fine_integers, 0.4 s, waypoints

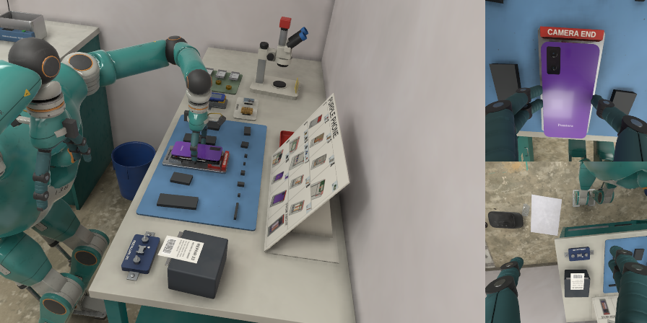R 307 -251 275, 0 0 -100, 0 100 0, 126, tips 0 -75 146, 12 74 147, -12 74 147. L 460 211 51, -1 2 -100, 5 -100 -2, 71, tips 0 46 145, 12 -42 147, -12 -42 147. Base. Camera 694 -777 782, -7 79 -60, 98 15 9
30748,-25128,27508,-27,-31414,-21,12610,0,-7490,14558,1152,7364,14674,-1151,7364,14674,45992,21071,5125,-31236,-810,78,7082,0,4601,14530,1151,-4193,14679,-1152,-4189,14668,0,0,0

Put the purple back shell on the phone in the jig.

30755,-25122,27508,-23,-31414,-20,12610,0,-7487,14560,1152,7360,14675,-1151,7360,14675,46019,20971,4652,-31178,-678,249,5587,0,4107,14525,1152,-3832,14674,-1152,-3813,14664,-2,2,0
